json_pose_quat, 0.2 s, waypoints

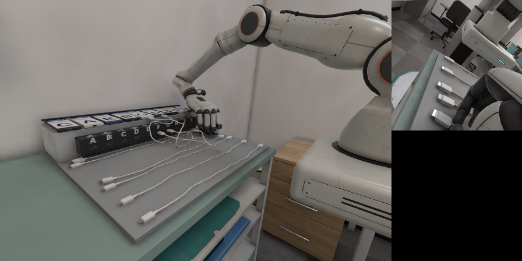R 581 -100 9, -19 4 -98, -97 17 19, 0, tips 24 57 153, 27 76 157, 9 62 102, -14 57 91, -30 56 82. Base. Camera 123 546 254, 62 -74 -27, -76 -65 5
{"arm": {"position": [0.581, -0.100, 0.009], "rotation": [0.061, 0.639, -0.763, -0.075], "gripper": 0.000, "thumb": [0.024, 0.057, 0.153], "index": [0.027, 0.076, 0.157], "middle": [0.009, 0.062, 0.102], "ring": [-0.014, 0.057, 0.091], "little": [-0.030, 0.056, 0.082]}, "base": [0.000, 0.000, 0.000]}

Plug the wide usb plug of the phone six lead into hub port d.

{"arm": {"position": [0.577, -0.099, 0.001], "rotation": [0.066, 0.638, -0.763, -0.082], "thumb": [0.025, 0.058, 0.153], "index": [0.027, 0.071, 0.155], "middle": [0.009, 0.062, 0.101], "ring": [-0.014, 0.058, 0.090], "little": [-0.029, 0.056, 0.082]}}
